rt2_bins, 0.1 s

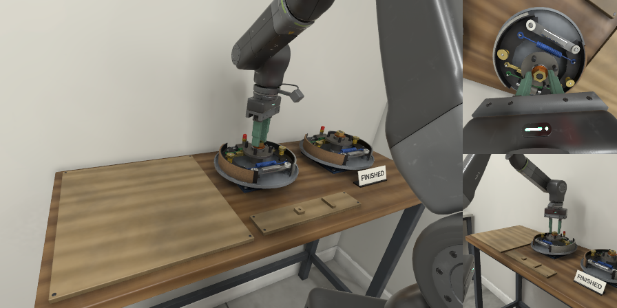R 562 240 103, 0 0 -100, -91 42 0, 33. Base. Camera -142 242 386, 90 9 -43, 15 -99 9

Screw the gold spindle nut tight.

0 128 128 128 128 128 170 166 128 128 128
